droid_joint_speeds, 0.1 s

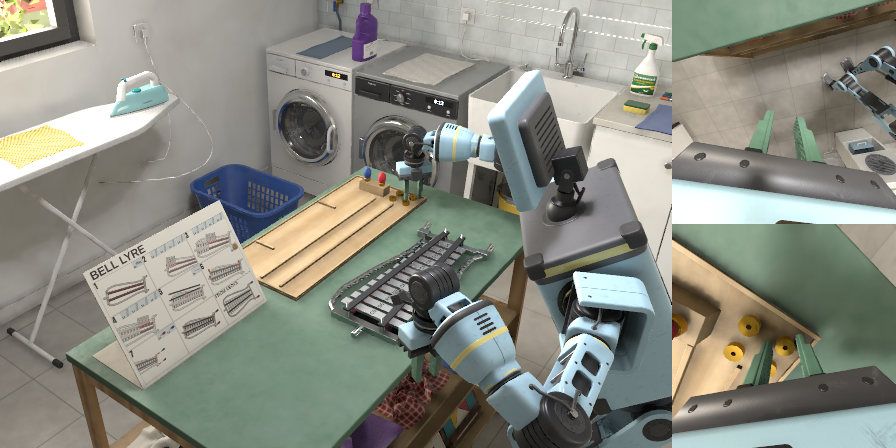R joints 115 73 -87 62 -91 89 -121, 487 -650 25, -2 0 -100, -94 -34 2, 33. L joints 120 74 -62 116 -76 115 -8, 399 388 197, 1 -1 -100, -80 -59 0, 29. Torso joints 379. Base. Camera 408 1421 1145, 14 -85 -51, -99 -16 0

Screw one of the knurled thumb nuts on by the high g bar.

[-0.02, -0.03, 0.00, -0.03, 0.00, -0.02, -0.01, 0.70, 0.00, 0.00, 0.00, 0.00, 0.00, 0.00, 0.00, 0.74, 0.000, 0.000, 0.000, 0.00]
